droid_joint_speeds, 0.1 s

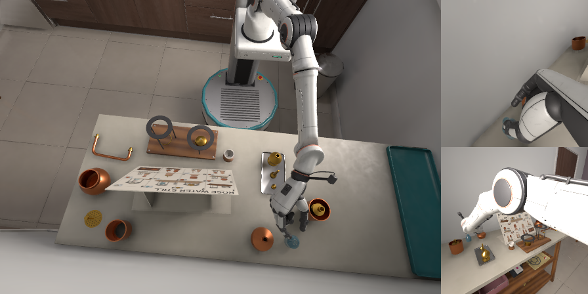R joints -11 67 54 97 -28 -3, 1018 116 122, 72 36 -59, 45 -89 0, 20, tips 21 37 176, 22 96 178, 9 61 105, -14 57 94, -30 56 85. Torso joints 517. Base. Camera 1019 -199 940, -36 3 -93, -3 100 5

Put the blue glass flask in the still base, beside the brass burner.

[-0.02, 0.64, -0.95, 0.70, -0.06, -0.73, 0.85, 0.000, 0.000, 0.000, 0.000, 0.000, 0.000, 0.000, 0.000, 0.000, 0.000, 0.000, 0.000, 0.000, 0.000, 0.000, 0.000, 0.000, 0.000, 0.00]
